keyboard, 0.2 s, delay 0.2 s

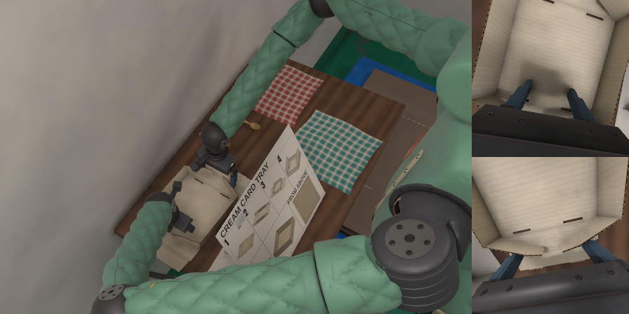R -67 1503 1024, 0 100 -1, -83 0 56, 109. L -178 1517 859, 18 94 30, 85 0 -53, 70. Base. Camera 1534, 0 81 59, 100 1 0

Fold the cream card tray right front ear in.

R> a9 r1 s12 L> x1
